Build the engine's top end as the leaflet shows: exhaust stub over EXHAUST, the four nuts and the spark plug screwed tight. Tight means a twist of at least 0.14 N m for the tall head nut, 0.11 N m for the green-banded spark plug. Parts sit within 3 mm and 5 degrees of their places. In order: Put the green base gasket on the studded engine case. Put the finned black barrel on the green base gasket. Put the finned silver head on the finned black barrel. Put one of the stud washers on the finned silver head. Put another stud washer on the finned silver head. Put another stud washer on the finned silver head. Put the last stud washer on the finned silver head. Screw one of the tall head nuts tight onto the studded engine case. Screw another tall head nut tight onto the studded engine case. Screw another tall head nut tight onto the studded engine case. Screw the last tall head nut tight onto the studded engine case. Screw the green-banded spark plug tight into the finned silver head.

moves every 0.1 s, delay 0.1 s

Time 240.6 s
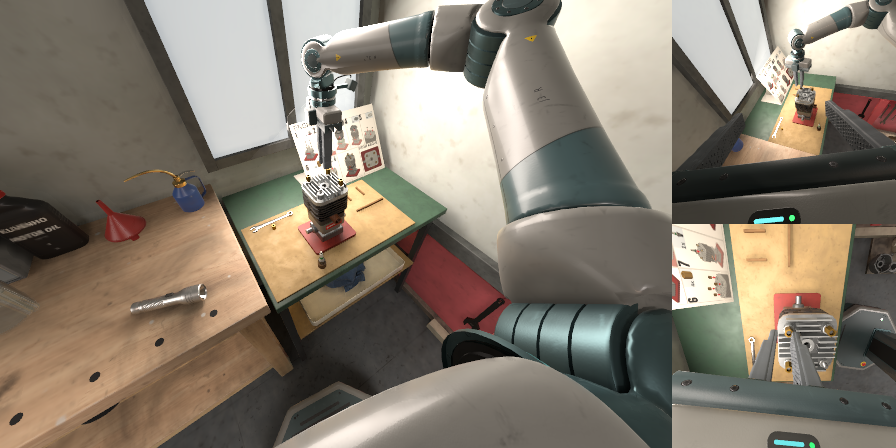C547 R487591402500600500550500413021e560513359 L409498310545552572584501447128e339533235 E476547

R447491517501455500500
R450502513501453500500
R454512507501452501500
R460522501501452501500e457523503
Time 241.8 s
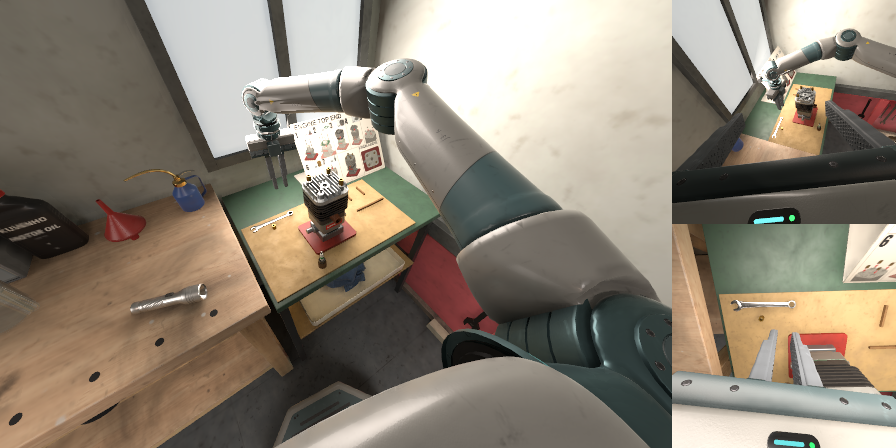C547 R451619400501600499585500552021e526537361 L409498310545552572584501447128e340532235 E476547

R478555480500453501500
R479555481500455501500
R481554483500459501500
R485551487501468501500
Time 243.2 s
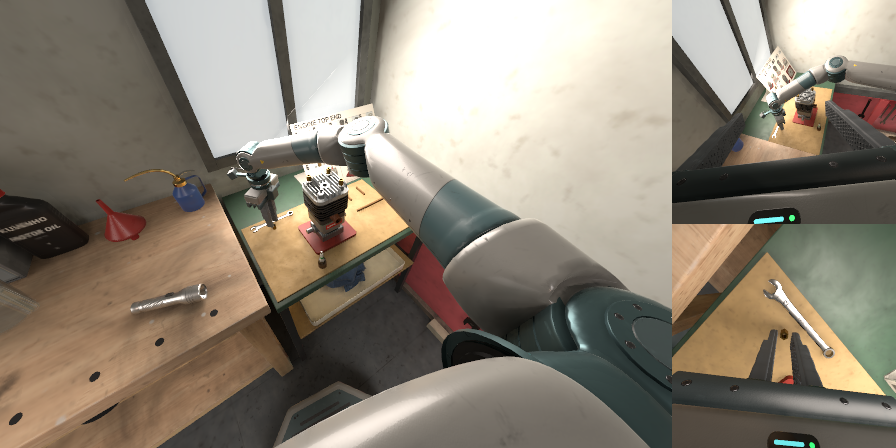C547 R440649392500600500530500595021e516557359 L409498310545552572584501446128e340532235 E476547

R502505500
R502505500
R501505499501500500500
R501505499
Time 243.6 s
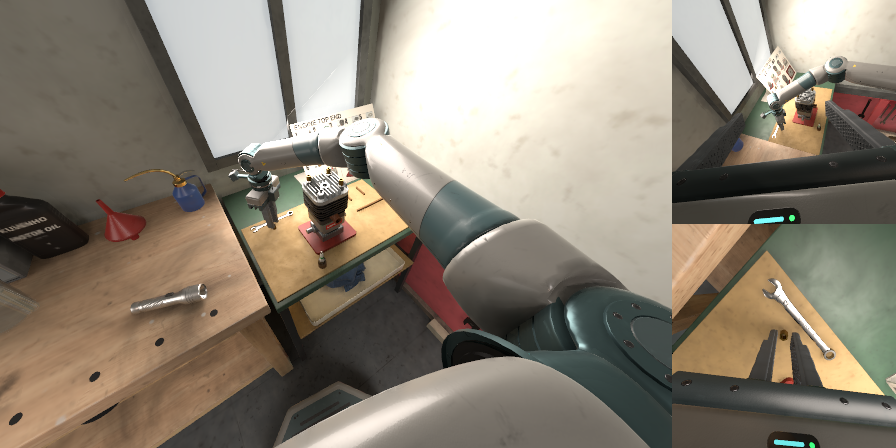C547 R441651392500600499529501596021e516558359 L409498310545552572584501446128e340532235 E476547

R501505499
R501505499
R501505499
R502505499
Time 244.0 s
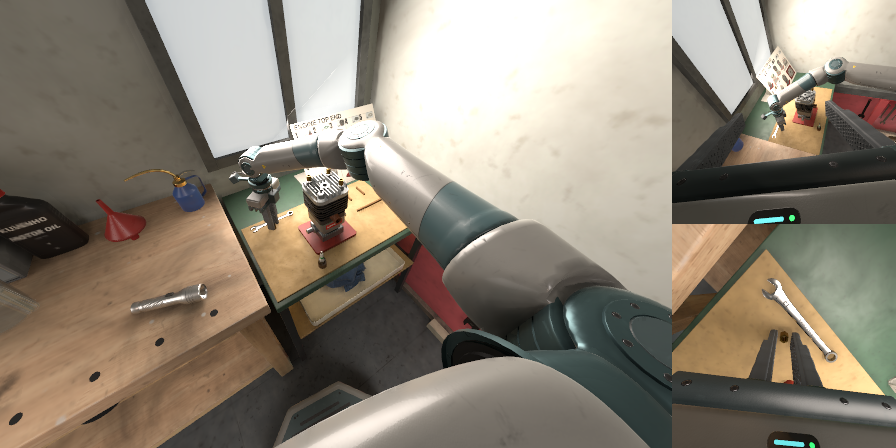C547 R441653392500600500529500596021e515559359 L409498310545552572584501446128e340532235 E476547

R502506499
R502505500
hold
hold
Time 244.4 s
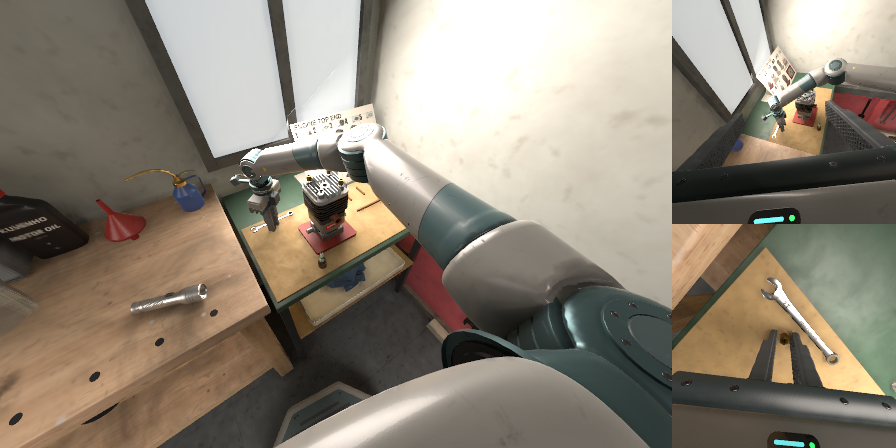C547 R441655392500600500529500596021e515560359 L409498310545552572584501446128e340532235 E476547

R501499499
hold
hold
R501499499500500500485
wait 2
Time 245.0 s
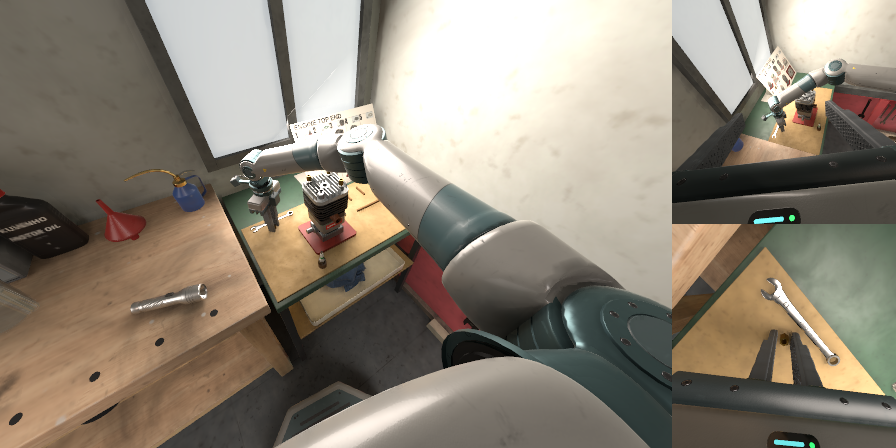C547 R441656392500600500529500596012e515560359 L409498310545552572584501446128e340532235 E476547

hold
R502491499500499500500
R503477498500497500500
R506462495500489500500e510473504
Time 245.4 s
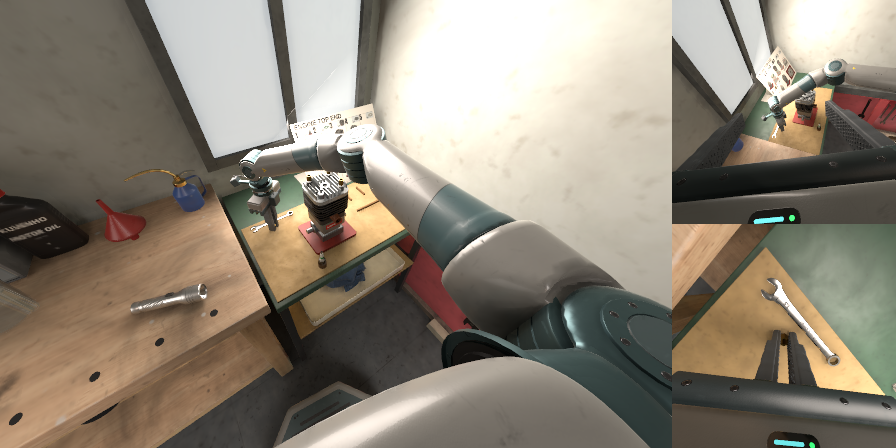C547 R441655392500600500528500596012e516559359 L409498310545552572584501446128e340532235 E476547

R511451488500476500500e519466508
R517444482499465500500e527462508
R520442477499457500500
R522441475499453500500
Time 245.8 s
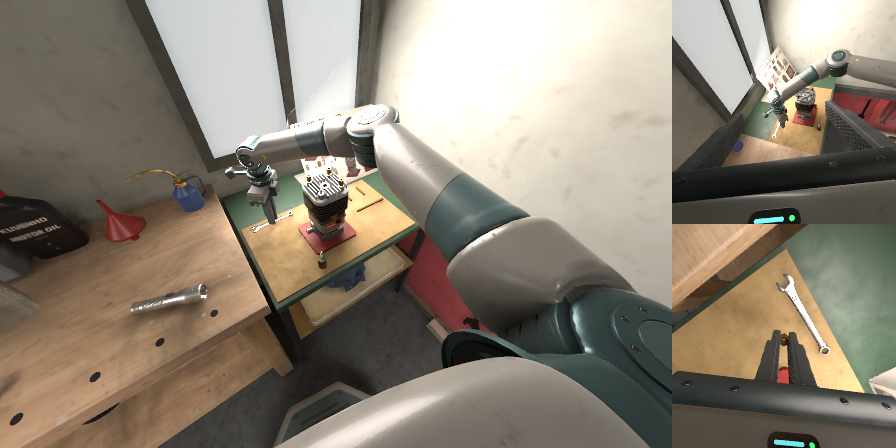C547 R444640388500600501502499600012e524547362 L409498310545552572584501446128e340532235 E476547

R522442474499451500500
R523442475499450499500
R524443476499450499500
R526444478499450499500
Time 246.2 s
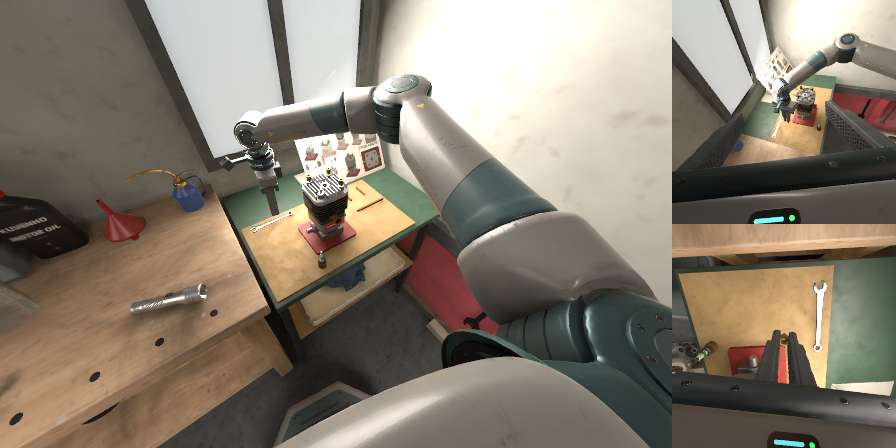C547 R450621380499600501449499586012e535536363 L409498310545552572584501446128e340533235 E476547

R528447480499451499500
R531450483499450499500e531475498
R534453486499450499500
R539457491499450499500
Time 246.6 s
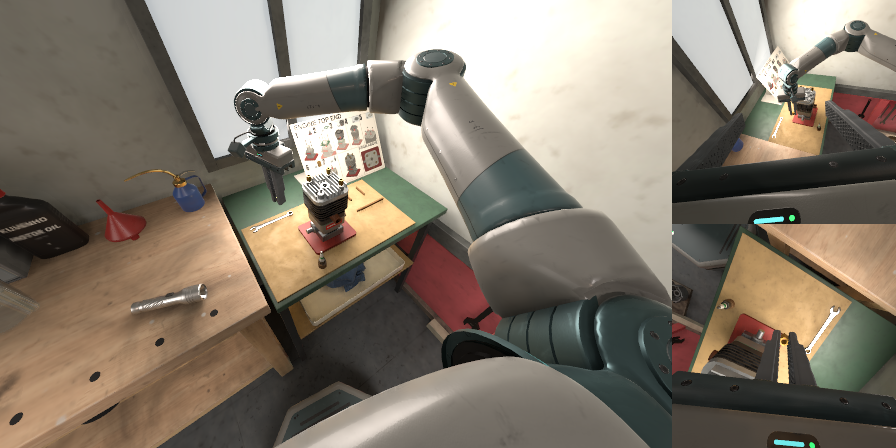C547 R459604374500600500411500546012e545527363 L409498310545552572584501446128e340533235 E476547

R545462496499451500500
R551468503500451500500
R556473508500451500500
R553484509500456499500
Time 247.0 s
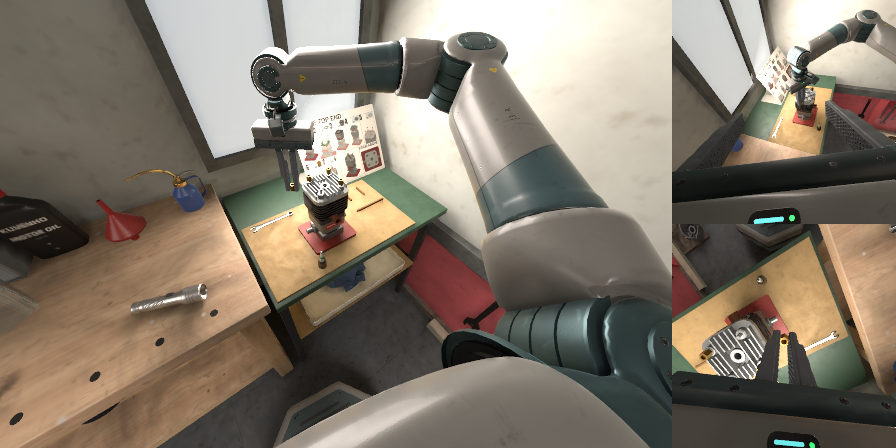C547 R471593373499600500400499499012e557525362 L409498310545552572584501446128e340533235 E476547

R543498508500465499500
R529507505500477499500e523507498
hold
R507504501
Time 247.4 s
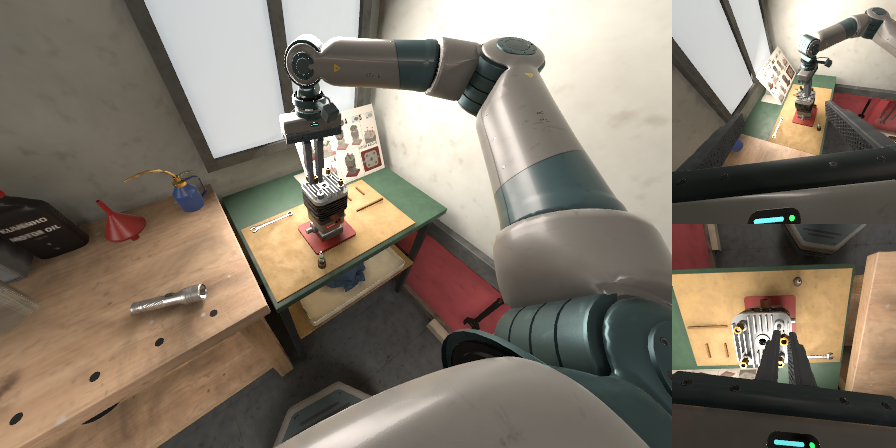C547 R486591376500600500410500456012e570526361 L409498310545552572584501446128e339533235 E476547

R502500500500498500500
hold
hold
hold
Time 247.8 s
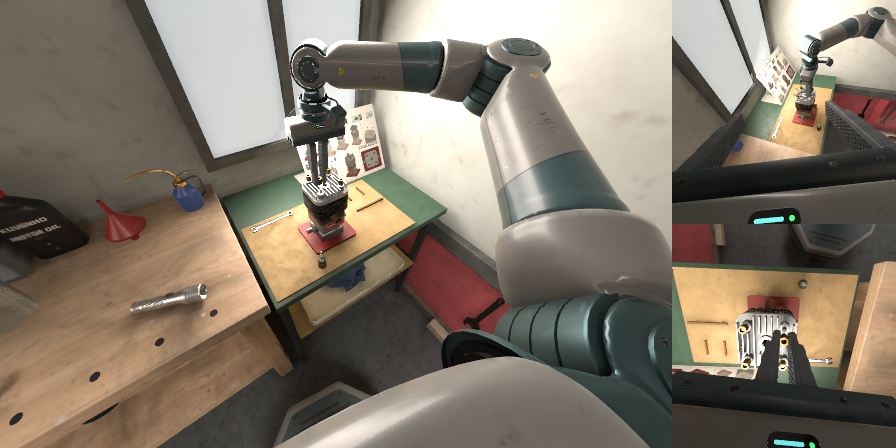C547 R487592376500600500411500454012e571526361 L409498310545552572584501446128e339533235 E476547

R503503497
R504506494
R504508494
R503507496
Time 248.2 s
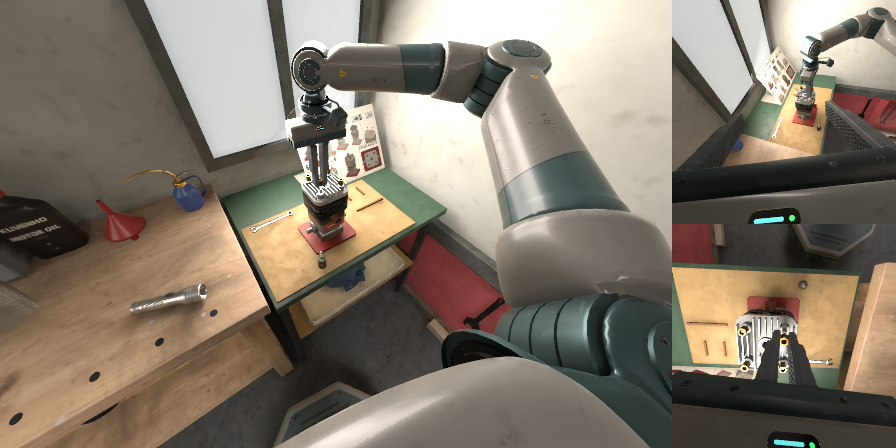C547 R488593375500600500411500454012e572527361 L409498310545552572584501446128e339532235 E476547

hold
R501502499
hold
hold
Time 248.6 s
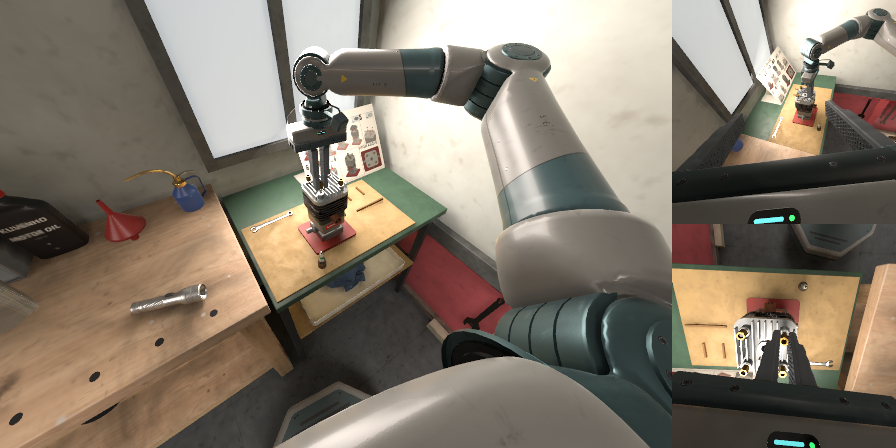C547 R488595375500600500411500454012e572528361 L409498310545552572584501446128e339533235 E476547

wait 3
R500500499
R500502499
R501504499
R501505500
R501505500
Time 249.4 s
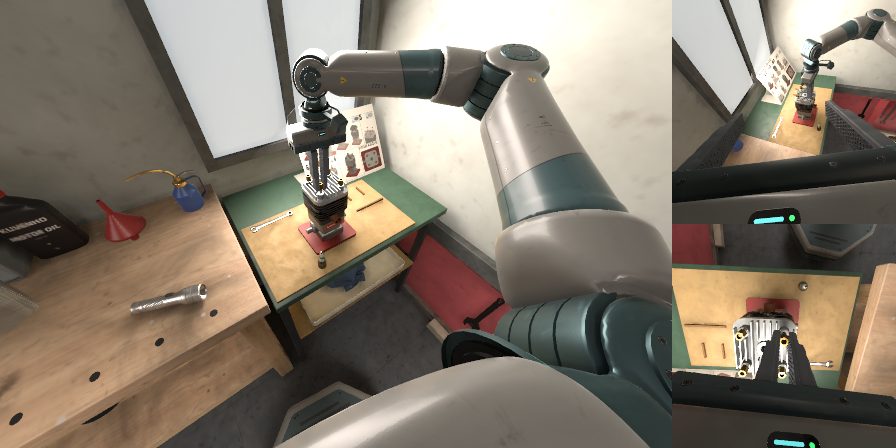C547 R488595375500600500411500454012e572528361 L409498310545552572584501446128e339533235 E476547

R501505499
R501504499
R501503499
R501502499
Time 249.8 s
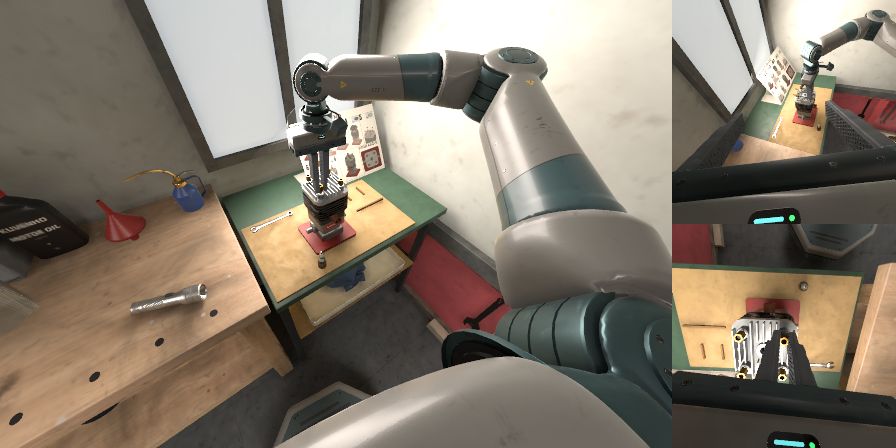C547 R488597375500600500411500454012e572530361 L409498310545552572584501446128e339533235 E476547

R501501499
hold
hold
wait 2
R501501499500522500500
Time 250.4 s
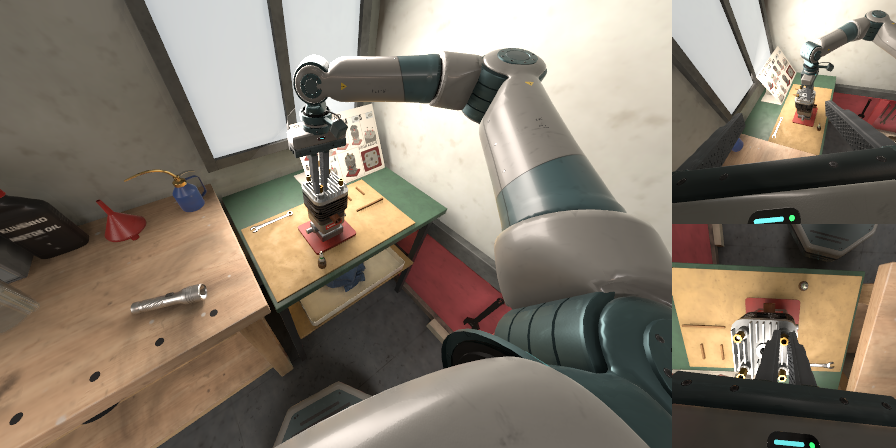C547 R488598375500600500411500454012e572530362 L409498310545552572584501446128e339533235 E476547

R501501499500543500500
R501501499500559500500e498493499
R501501499500566500500
R500501499500568500500
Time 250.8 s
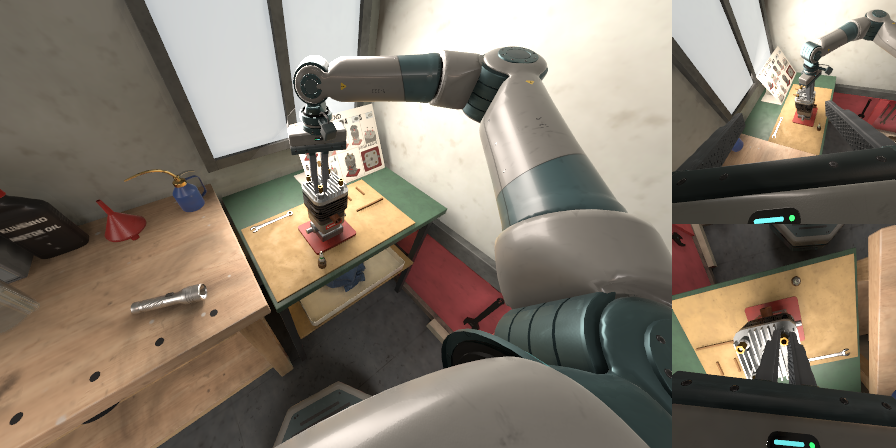C547 R488598375500600500400500497012e572528361 L409498310545552572584501446128e339533235 E476547

R500501500500569500500
R500501499500569501500e497493499
R500501500500569501500
R501501500500569501500
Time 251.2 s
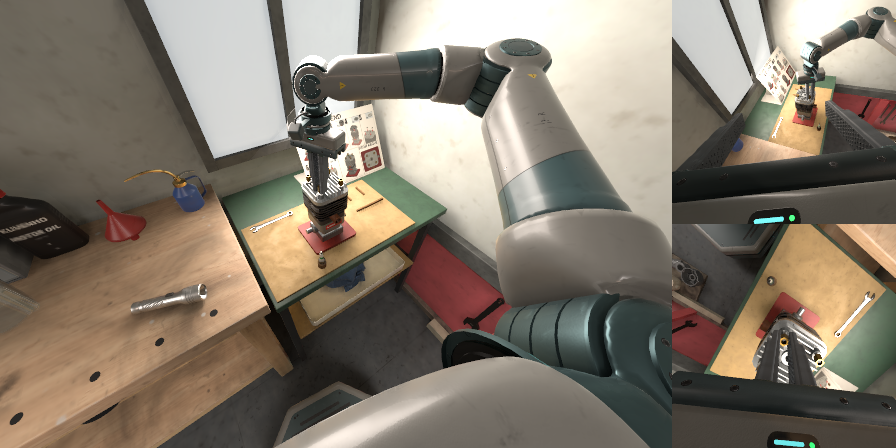C547 R487598375500600500426500567012e571525361 L409498310545552572584501446128e339533235 E476547

R501501500499569501500e498491498
R501501499500569501500
R501501500500569500500
R501501500500569500500
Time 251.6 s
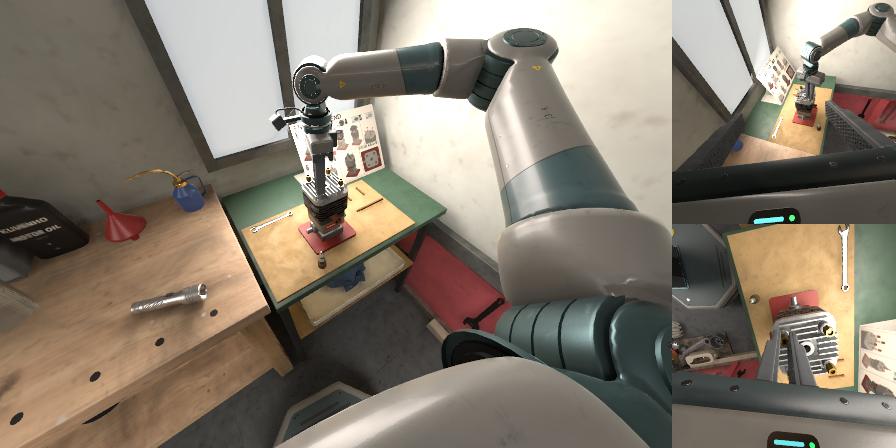C547 R487598375500600500494500600012e571522360 L409498310545552572584501446128e339533235 E476547

R501501500500569500500e496491498
R501501500500569500500
R501501500500569500500
R501501500500569500500e496491498
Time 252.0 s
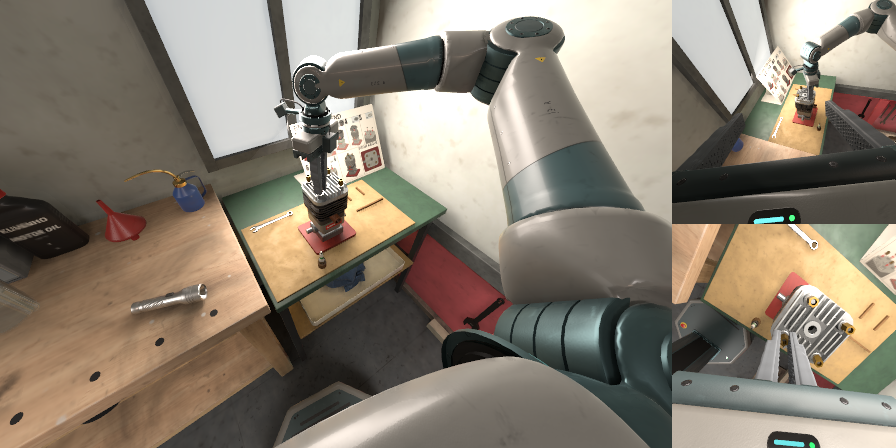C547 R487598376500600500565500576012e570519359 L409498310545552572584501446128e339533235 E476547

R501501500500569500500
R501501500500569500500e496488497
R501501500500569500500
R501501499500569500500
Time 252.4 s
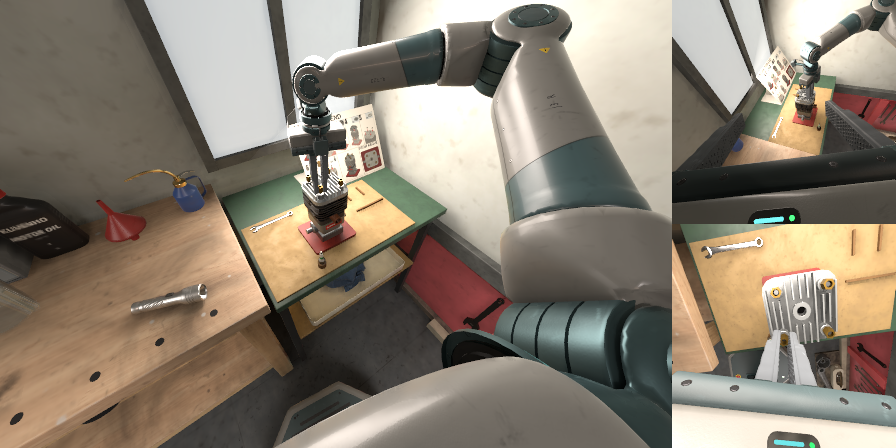C547 R487598376500600500600500509012e570515358 L409498310545552572584501446128e339533235 E476547

R501501499500569500500e495487496
R501501499500569500500
R502501500500569500500
R501501499500569500500
